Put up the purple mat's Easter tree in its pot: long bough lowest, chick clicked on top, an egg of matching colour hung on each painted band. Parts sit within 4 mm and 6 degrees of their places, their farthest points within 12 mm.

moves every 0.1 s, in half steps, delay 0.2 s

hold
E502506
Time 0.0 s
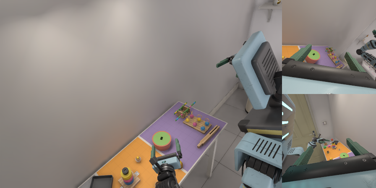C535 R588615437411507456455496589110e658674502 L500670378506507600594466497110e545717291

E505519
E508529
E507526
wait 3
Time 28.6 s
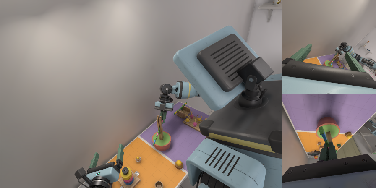C535 R501699441479583448593500463005e588669464 L443640355503507600594466500110e491684265

hold
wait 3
R503486510
R507472521503500500500
R514466541512500494500
R520472556521502489500
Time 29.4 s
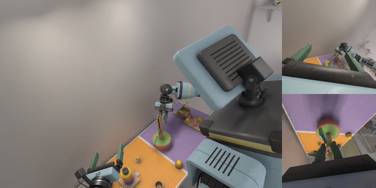C535 R501699442479583448593500463023e588669464 L443640355503507600594466500110e491684265

R523486571529504485500
R528500578532506484500
R534516574533506483500
R540528566533508483500
R543534556532510482500
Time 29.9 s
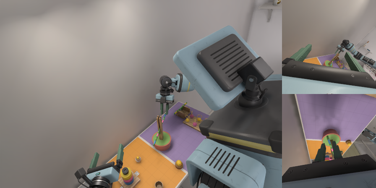C535 R507694457486593466592499460023e589660469 L443640355503507600594466500110e491684265

R545536550531512483500
R544540544531512483500
R545540540531514483500
R541538535531514483500
R541538535531516483500
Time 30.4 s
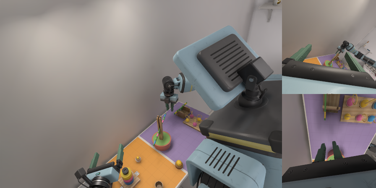C535 R519704473502600498586498450023e595658473 L443640355503507600594466500110e491684265

R537538534529516485500
R530538533529516485500
R508530526529518485500
R485522516527518485500
R480520512525516487500
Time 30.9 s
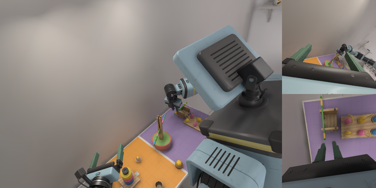C535 R529714483518595524577502437023e595660472 L443640355503507600594466500110e491684265

R490522513521512489500
R500518510515508494500
R504514508510506497500
hold
hold
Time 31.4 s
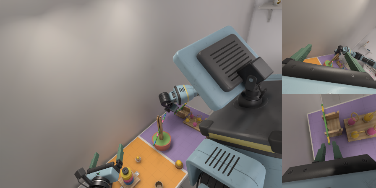C535 R526719486531587539570507429023e586662466 L443640355503507600594466500110e491684265

R500500500500500500500
hold
R502502501
R505514506
R510526513
R513532515500500497500
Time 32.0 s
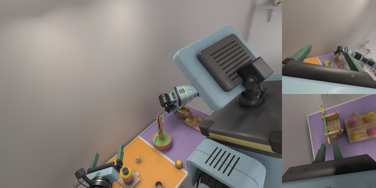C535 R526720486531586539569508428023e586662466 L443640355503507600594466500110e491684265

R512532514
R509526512500500500500
R507516508
R505508504
R502504501
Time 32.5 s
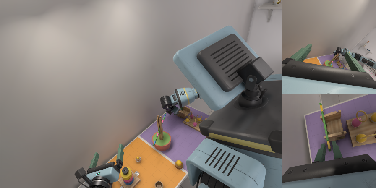C535 R529728490532586539569507428023e587665466 L443640355503507600594466500110e491684265

hold
R498500499500500500477
hold
hold
hold
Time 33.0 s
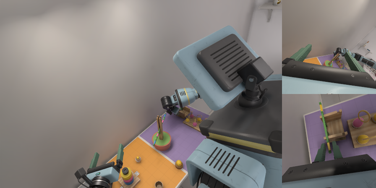C535 R529728490532586539569507428010e587665466 L443640355503507600594466500110e491684265

R500498500
R500486500
R500470500
R501456498500494500500
R499450494500484497500
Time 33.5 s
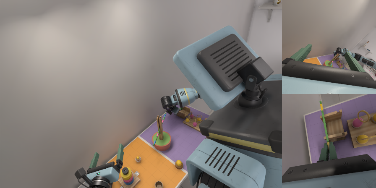C535 R529727490532586539569507428005e588665466 L443640355503507600594466500110e491684265

R494448488498476496500
R490452480498470496500
R488460476498470496500e503466512
R491470475498474496500e500468510
R492478481500480497500
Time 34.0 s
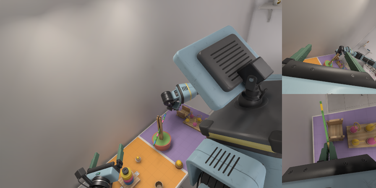C535 R528714487527586544580506440005e590659470 L443640355503507600594466500110e491684265

R495488486500488497500
R496492495498494499500
R497498498
hold
hold
